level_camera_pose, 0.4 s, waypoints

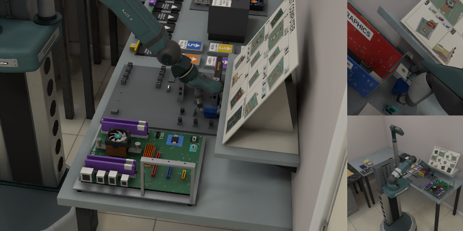R 140 1009 1376, 10 99 -2, 98 -10 -15, 34, tips 15 22 124, 24 71 125, 6 72 125. Base. Camera 1040, 1 60 80, 100 -2 0
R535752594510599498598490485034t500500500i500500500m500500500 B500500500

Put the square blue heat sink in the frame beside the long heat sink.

R513741598510599498598490485020t502525493i498486496m500488496
